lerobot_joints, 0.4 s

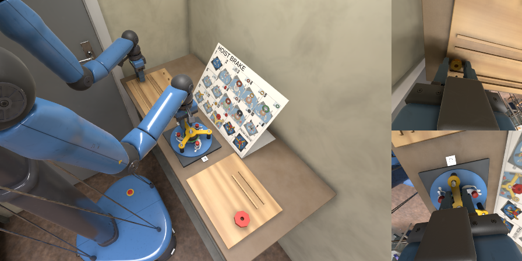R joints -29 11 91 0 -101 -62, 456 -11 72, 1 1 -100, 100 0 1, 26. L joints 33 8 87 0 -95 -31, 419 438 29, 0 0 -100, 4 -100 0, 38. Torso joints 803. Base. Camera 210 -524 790, 30 52 -80, 86 -51 -1
{"right_j1.pos": -28.6, "right_j2.pos": 11.1, "right_j3.pos": 90.6, "right_j4.pos": -0.1, "right_j5.pos": -100.8, "right_j6.pos": -61.7, "right_grip.pos": 28, "left_j1.pos": 33.4, "left_j2.pos": 7.9, "left_j3.pos": 87.1, "left_j4.pos": 0.0, "left_j5.pos": -95.1, "left_j6.pos": -31.2, "left_grip.pos": 41, "t1.pos": 802.6, "forward.pos": 0.0, "left.pos": 0.0, "turn_left.pos": 0.0}

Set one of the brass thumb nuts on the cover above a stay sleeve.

{"right_j1.pos": -28.6, "right_j2.pos": 11.1, "right_j3.pos": 90.5, "right_j4.pos": -0.1, "right_j5.pos": -100.7, "right_j6.pos": -61.7, "right_grip.pos": 28, "left_j1.pos": 33.4, "left_j2.pos": 7.7, "left_j3.pos": 86.4, "left_j4.pos": 0.0, "left_j5.pos": -94.2, "left_j6.pos": -31.2, "left_grip.pos": 41, "t1.pos": 802.6, "forward.pos": 0.0, "left.pos": 0.0, "turn_left.pos": 0.0}
